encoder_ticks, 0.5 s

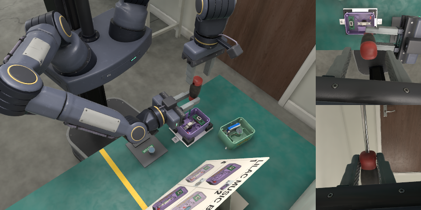R joints 36 63 37 98 61 46 31, 529 -24 1019, 25 97 0, -97 25 1, 26. L joints -30 48 2 62 -19 82 21, 530 -21 1117, 0 0 -100, -26 -97 0, 56. Torso joints 577. Base. Camera 769 -506 1624, -39 49 -78, 75 66 4
2460,2766,2464,3166,2737,2567,2405,26,1708,2591,2074,2748,1834,2980,2286,56,577,0,0,2048

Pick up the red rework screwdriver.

2461,2766,2465,3166,2738,2568,2405,0,1724,2611,2064,2827,1824,2875,2303,56,577,0,0,2048
